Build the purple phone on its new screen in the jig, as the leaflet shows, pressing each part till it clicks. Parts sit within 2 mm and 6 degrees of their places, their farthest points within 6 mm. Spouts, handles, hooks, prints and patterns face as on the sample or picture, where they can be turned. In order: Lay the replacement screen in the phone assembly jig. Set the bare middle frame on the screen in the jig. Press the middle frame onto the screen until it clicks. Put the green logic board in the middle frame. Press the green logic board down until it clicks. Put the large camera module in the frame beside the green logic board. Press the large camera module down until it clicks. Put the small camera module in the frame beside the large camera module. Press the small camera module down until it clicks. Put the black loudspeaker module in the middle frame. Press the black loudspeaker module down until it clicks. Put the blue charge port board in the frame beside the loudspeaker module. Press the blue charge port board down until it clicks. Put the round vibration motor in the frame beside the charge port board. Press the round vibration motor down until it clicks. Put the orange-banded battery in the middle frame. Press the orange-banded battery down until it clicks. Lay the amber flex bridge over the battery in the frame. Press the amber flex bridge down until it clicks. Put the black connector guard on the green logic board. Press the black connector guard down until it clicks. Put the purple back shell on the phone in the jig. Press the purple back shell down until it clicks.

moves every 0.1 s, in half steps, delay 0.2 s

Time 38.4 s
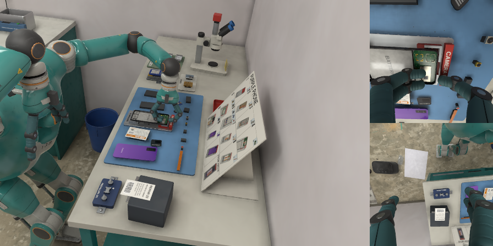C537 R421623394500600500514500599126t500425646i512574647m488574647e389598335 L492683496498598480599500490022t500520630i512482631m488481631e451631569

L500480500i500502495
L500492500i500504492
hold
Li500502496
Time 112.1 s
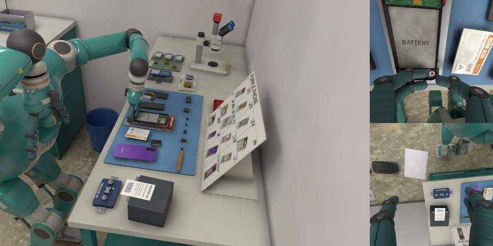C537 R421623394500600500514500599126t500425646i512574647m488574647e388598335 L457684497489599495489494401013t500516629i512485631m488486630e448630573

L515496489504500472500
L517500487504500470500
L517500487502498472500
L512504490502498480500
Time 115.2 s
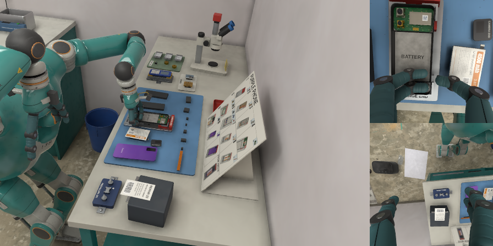C537 R421623395500600500514500599126t500425646i512574647m488574647e388598335 L463686494521598499490501401012t500516629i512486630m488488623e451631569

L498528498m500490516
L497518495
L497504495m500489516e500494502
L498494498498498502500m500489514
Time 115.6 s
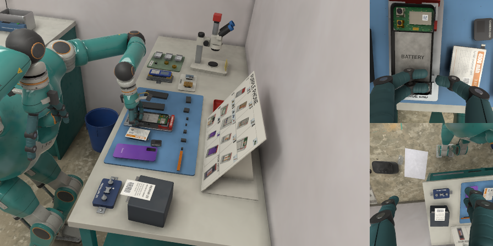C537 R421623394500600500514500599126t500425646i512574647m488574647e388598335 L463686494520598499490501401012t500516629i512485630m488488624e451631569

L500486500499498506500
L503482507500500512500m500489508
L504480513500500520500
L504480513502500523500m500500497
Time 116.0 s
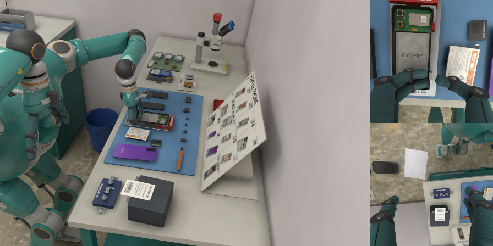C537 R421623394500600500514500599126t500425646i512574647m488574647e389598335 L463682493517598499490501400014t500516629i512485630m488485635e451628569

L502484511502500521500m500507492
L501492506502500513500m500508492
hold
Lm500502497
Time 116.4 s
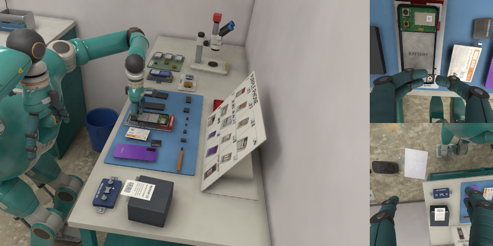C537 R421623394500600500514500599126t500425646i512574647m488574647e389598335 L463679496502600500490500400016t500516629i512485630m488480636e450627570

Lm500501499
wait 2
L501500484500502500500t500509500i500491500m500491500
L504498468t500517500i500483500m500483500
L506498460500504500500t500520506i500476511m500476510
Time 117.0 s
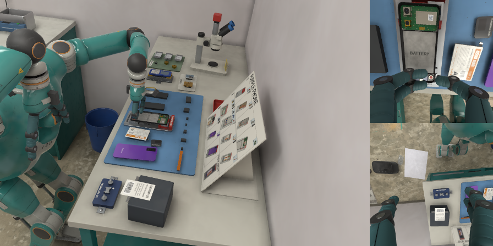C537 R421623394500600500514500599126t500425646i512574647m488574647e389598335 L463678496500600500490500400013t500516629i512485630m488485631e450627570

L504500460500504500500t500519511
L504500460500504500500
L504500458500504500500m500496503
L504502458500504500500
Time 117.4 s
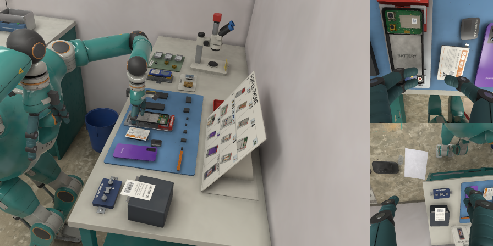C537 R421623394500600500514500599126t500425646i512574647m488574647e389598335 L464678488500600500487500401054t500535635i512464639m488464638e455628562

L504506460500504500500
L504512470500504498500
L502518482
L502514492
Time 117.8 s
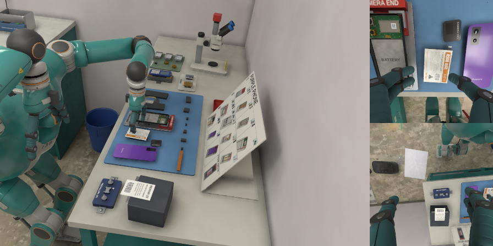C537 R421623394500600500514500599126t500425646i512574647m488574647e389598335 L465678479500600500484500401065t500542641i512460641m488460641e460630553

hold
hold
hold
hold
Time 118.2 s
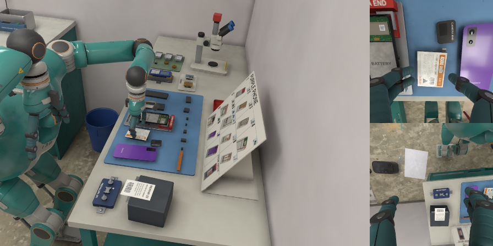C537 R421623394500600500514500599126t500425646i512574647m488574647e389598335 L465681477501600501484501401064t500541641i512460641m488460641e461631551

L502510500500502500500
L502520500
L502522500
L502516500e499500504
L500508500
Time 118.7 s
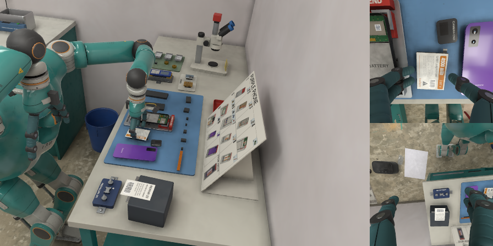C537 R421623394500600500514500599126t500425646i512574647m488574647e389598335 L465684477500600501483501402064t500541641i512460641m488460641e461632551

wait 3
Lt500496496i500502497m500502497
Lt500496500i500502500m500503500
Lt500499499i500503496m500503496
Lt500499500i500501500m500501500
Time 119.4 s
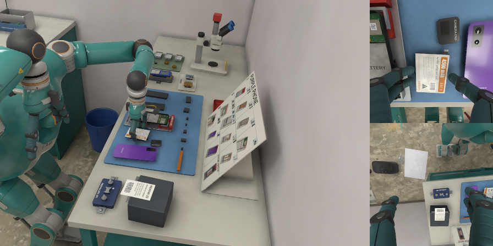C537 R421623394500600500514500599126t500425646i512574647m488574647e389598335 L465685477501600501483501402063t500541640i512461641m488460641e461632551

Lt500497500i500503499m500503499
Lt500493498i500505499m500505499
Lt500492498i500506498m500506498
Lt500497499i500502499m500502499
Lt500500499
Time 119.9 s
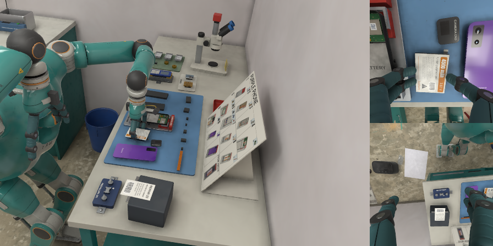C537 R421623394500600500514500599126t500425646i512574647m488574647e389598335 L465685477501600501483501402053t500535638i512465639m488465639e461632551

Lt500500499i500501499m500501499
Lt500498499i500502499m500502499
Lt500497499i500503498m500503498
L500502500t500496499
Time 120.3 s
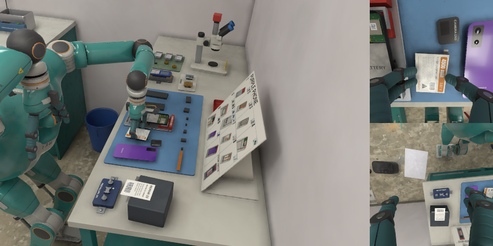C537 R421623394500600500514500599126t500425646i512574647m488574647e389598335 L465685477501600500483501402051t500534637i512466638m488466638e461632551

L500504500t500499499i500502498m500502498
L500506500t500500499i500501499m500501499
L500508500t500501500i500500499m500500499
L500508500t500502500
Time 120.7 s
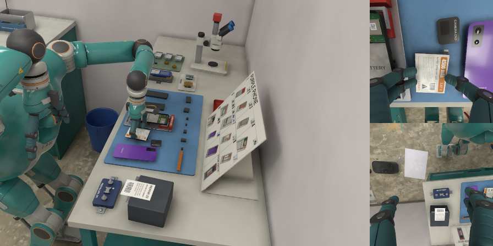C537 R421623394500600500514500599126t500425646i512574647m488574647e389598335 L465685477501600500483500402051t500534636i512466637m488466637e461633551

hold
Lt500502500i500500499m500501499
hold
Lm500500499
Lt500499500i500502499m500502499
Lt500496499i500504498m500504498
Lt500494499i500506498m500506498
hold
Lt500493498i500507498m500507498
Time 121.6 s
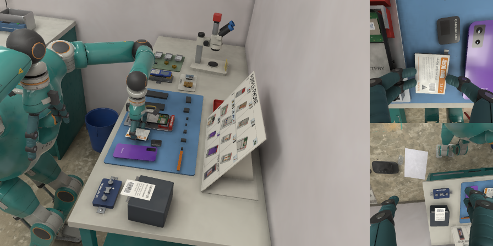C537 R421623394500600500514500599126t500425646i512574647m488574647e389598335 L465686477501600500483500402052t500534634i512465635m488466635e461633552

L500502500
hold
L500500500
hold
L500500500
L500498500
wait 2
L500498500
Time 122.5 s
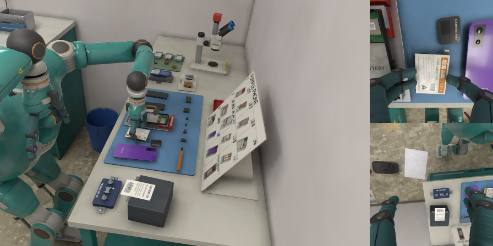C537 R421623394500600500514500599126t500425646i512574647m488574647e389598335 L465686477500600501483501402052t500535634i512466634m488466634e461633551

hold
L500498500
L500496500
hold
L500496500
L500494500
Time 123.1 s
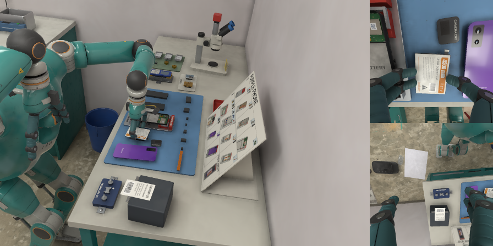C537 R421623394500600500514500599126t500425646i512574647m488574647e389598335 L465685477501600501483501402052t500535634i512466634m488466634e461633551

L500492500
hold
hold
hold
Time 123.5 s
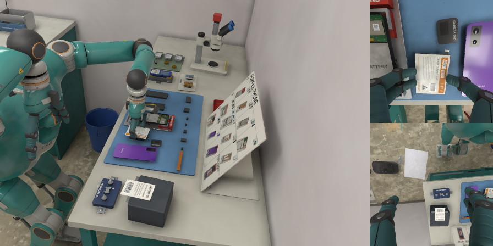C537 R421623394500600500514500599126t500425646i512574647m488574647e389598335 L465684477501600500483501402052t500535634i512466634m488466634e461632551

L502490500
L501478504
L505470524500498500500
L513470546500496500500
L521480567498494500500
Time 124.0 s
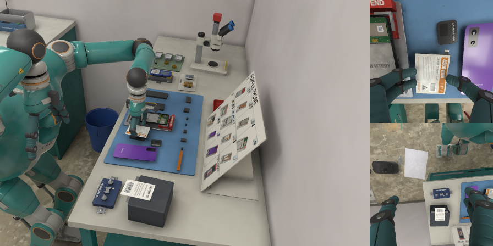C537 R421623394500600500514500599126t500425646i512574647m488574647e389598335 L466682477501600501483501402052t500535634i512466634m488466634e461631552

L524494582500494502500
L522502582500494500500
L520506571500494500500
L513512546
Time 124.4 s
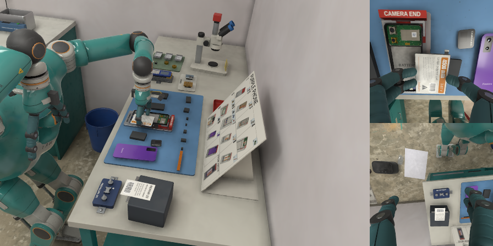C537 R421623394500600500514500599126t500425646i512574647m488574647e389598335 L470677491500600500486500401052t500535634i512466634m488466634e454628564

L505518524
L502512509
hold
hold
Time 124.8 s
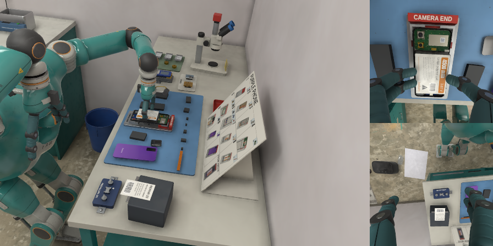C537 R421623394500600500514500599126t500425646i512574647m488574647e389598335 L473680502500600500489500401052t500535634i512466634m488466634e448628573

Lt500492496i500505498m500506498
hold
hold
L500502500
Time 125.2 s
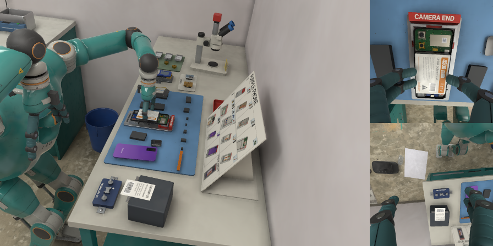C537 R421623394500600500514500599126t500425646i512574647m488574647e389598335 L473680502500600500489500401052t500535634i512466634m488466634e448628573

L500506500500498498500
L500508500
L500506500
L500504498
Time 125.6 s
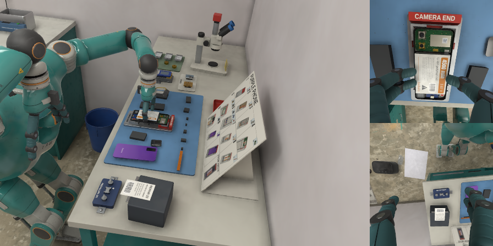C537 R421623394500600500514500599126t500425646i512574647m488574647e389598335 L473681502501600500490500401052t500535633i512466634m488466634e448628573

hold
L500502500
hold
hold
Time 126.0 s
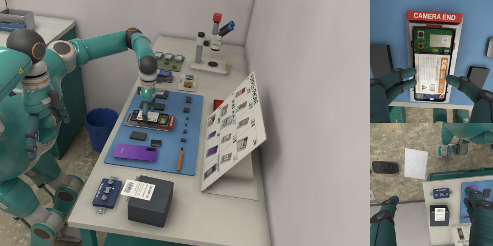C537 R421623394500600500514500599126t500425646i512574647m488574647e389598335 L473682502501600500490500401053t500535633i512466634m488466634e448629573

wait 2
Lt500496499i500503499m500503499
Lt500499500i500501500m500501500
Lt500502502i500498502m500498502
Lt500501502i500498503m500498503
hold
Lt500501501
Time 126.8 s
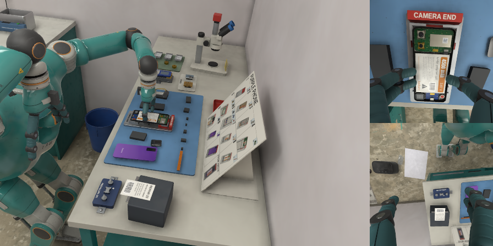C537 R421623394500600500514500599126t500425646i512574647m488574647e389598335 L473682502501600500490500401054t500536634i512465635m488465635e448629573

Lm500499501
Li500499501
Lt500502501
Lt500503502
Lt500503501
L499498494t500498496i500504494m500504494
L499492485t500497494
L499492475500502502500i500504494
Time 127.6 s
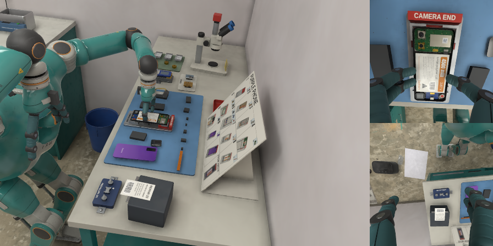C537 R421623394500600500514500599126t500425646i512574647m488574647e389598335 L473682502501600500490500401055t500536636i512464637m488464637e448629573

L498502469t500498497i500503498m500503498
L497510475i500502499
L498514489t500499500e506500489
L498516498t500501502i500502499m500501499
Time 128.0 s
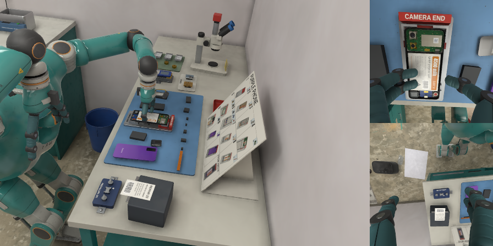C537 R421623394500600500514500599126t500425646i512574647m488574647e389598335 L472681496500600500489500401047t500532630i512469631m488469631e452630568

L500514500t500497501i500504499m500503499
L500516500t500501501i500501500m500501500
L500518500t500498499i500502500m500502500
L498522500t500494497i500503500m500504500
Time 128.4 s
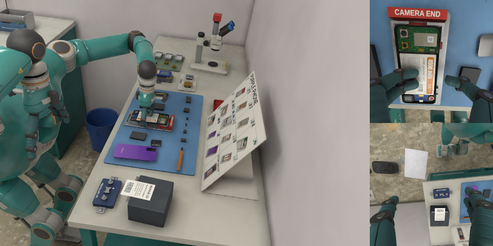C537 R421623394500600500514500599126t500425646i512574647m488574647e389598335 L472684496500600500489500401045t500532631i512471630m488471630e452630568

L498528498t500493497i500504500m500504500
L498532498t500501500i500497503m500498503
L499536496t500504501i500496504m500497504
L499536494i500496504m500495506
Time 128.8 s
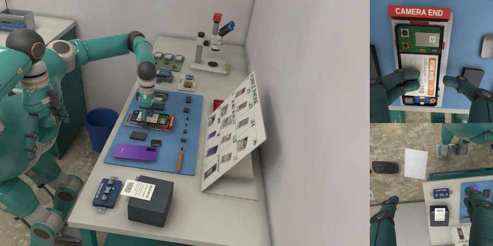C537 R421623395500600500514500599126t500425646i512574647m488574647e389598335 L472685496501600501489501401037t500527628i512474627m488473627e452631568

L499536496i500496505
Lm500496508
Li500497506
L498526498i500497507m500496509
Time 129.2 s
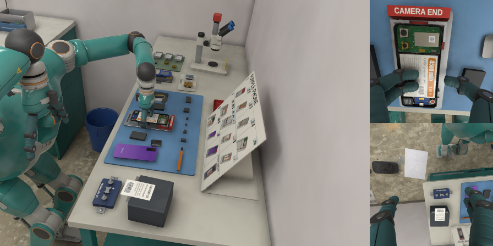C537 R421623394500600500514500599126t500425646i512574647m488574647e389598335 L472686496502600502490502401043t500531630i512472626m488471625e452631567

L498512498i500496508m500496510
L498494498i500495508m500496509
L500478500i500494508m500496508
L500470502m500496505
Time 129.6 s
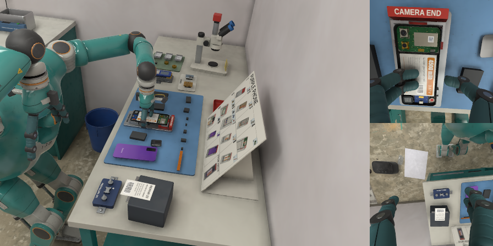C537 R421623394500600500514500599126t500425646i512574647m488574647e389598335 L472684496501600502489502401044t500531629i512471630m488470630e452631567

L500468500i500501499m500500499
L500478500i500504496m500503496
Li500504495m500503495
hold
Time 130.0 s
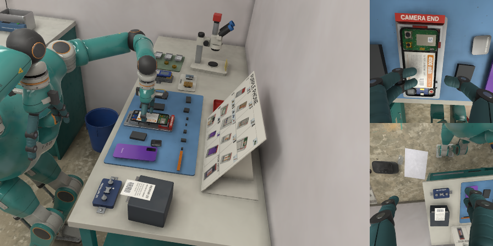C537 R421623394500600500514500599126t500425646i512574647m488574647e389598335 L472679496500600500489500401047t500531630i512467635m488467635e452628567

L500500500
Lm500500499
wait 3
L511500486500488500500t500494500i500505500m500504500
L522500470500476500500t500487500i500512500m500512500
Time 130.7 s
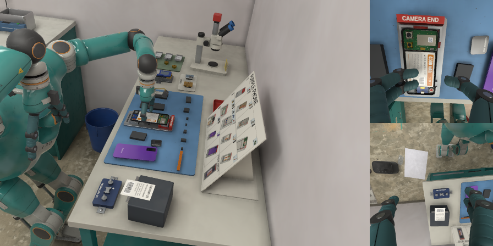C537 R421623394500600500514500599126t500425646i512574647m488574647e389598335 L472678496500600500489500401045t500531629i512470631m488470631e452628567

L529500459502468500500i500512500m500512500
L529500457502466500500t500490500i500512500m500512500
L529500457500464500500t500494500i500506500m500505500
L531500457500462500500t500501500i500501500m500501500
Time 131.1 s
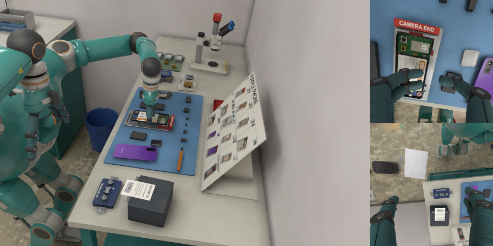C537 R421623394500600500514500599126t500425646i512574647m488574647e389598335 L477678489500600501508501400024t500520630i512480631m488480631e456629561

L531500455500462500500t500504499i500502499m500502499e520496453
L529500455500464500500t500501500i500502500m500502500
L529500455500464500500t500500499i500502499m500501499
L529502459502464500500t500496499i500503499m500503499
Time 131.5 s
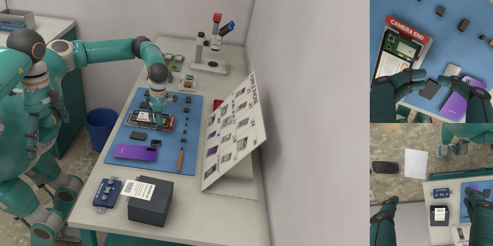C537 R421623394500600500514500599126t500425646i512574647m488574647e389598335 L484678479499600500535501406019t500520629i512484631m488483630e461629551

L531500457502462498500t500499500i500501500m500501500
L531500455500462498500t500497499i500502499m500502500
L531498455500462500500t500498501i500499501m500500501
L529500457500464500500t500498500i500501500m500501500
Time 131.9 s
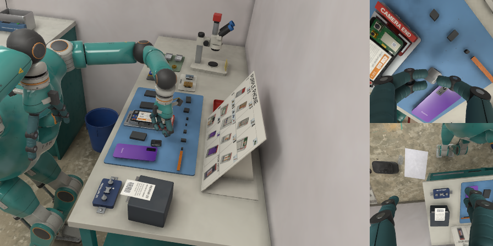C537 R421623394500600500514500599126t500425646i512574647m488574647e388598335 L490678470498600501560502420015t500517629i512486630m488486630e464629540

L529500457500464498500t500499501i500499501m500500501
L531500457500464498500
L531500455500462500500i500499500
L531500455500462500500
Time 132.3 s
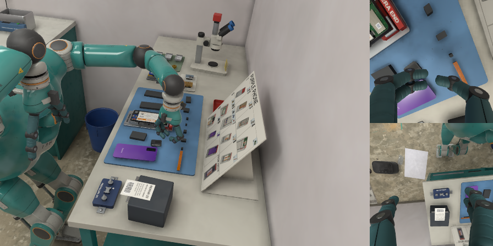C537 R421623394500600500514500599126t500425646i512574647m488574647e389598335 L496678460498600501580503440013t500516629i512486631m488486631e466629528

L529500457500464498500
L529502459500464498500
L529510459500464500500
L526520464500464500500
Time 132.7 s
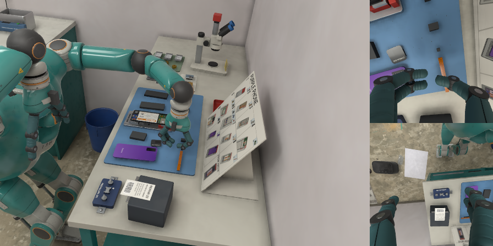C537 R421623394500600500514500599126t500425646i512574647m488574647e389598335 L503678451497600501593503465013t500516630i512486630m488486631e466628515

L517528477500472498500
L506532491500480498500
L502522500500490500500
hold
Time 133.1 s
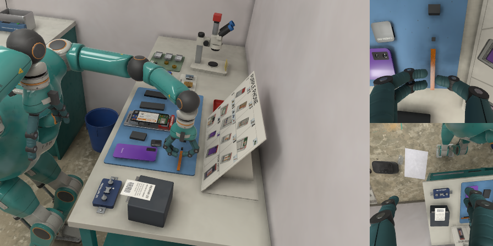C537 R421623394500600500514500599126t500425646i512574647m488574647e389598335 L507682444497600500599503488013t500516630i512486630m488486631e464629503

L500500500
hold
hold
L500510500
L500520498500502500500
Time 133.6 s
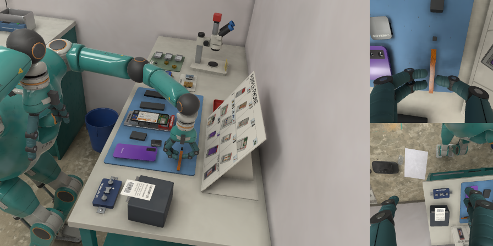C537 R421623394500600500514500599126t500425646i512574647m488574647e388598335 L508684444496600500599504490013t500516630i512486630m488486631e464631503

L498522498
L500516498
L500508500
hold
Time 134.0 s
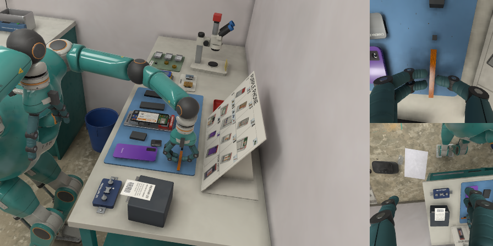C537 R421623394500600500514500599126t500425646i512574647m488574647e388598335 L507688444496600500599504489013t500516630i512486630m488486631e464632503

hold
Lt500496500i500504500m500505500
Lt500495500i500505500
Lt500495500m500506500
Lt500496500i500505500m500506500
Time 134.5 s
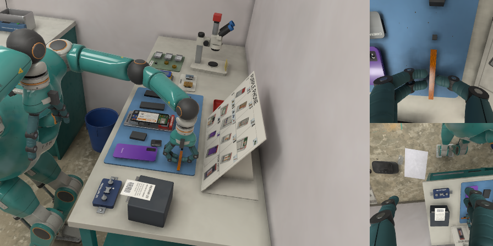C537 R421623394500600500514500599126t500425646i512574647m488574647e388598335 L507688444496600500599504489012t500515630i512486630m488486631e464633503

Lt500501500i500505500m500501500
Li500505500m500500499
Lt500499498i500501499m500502498
Lt500497498m500503498
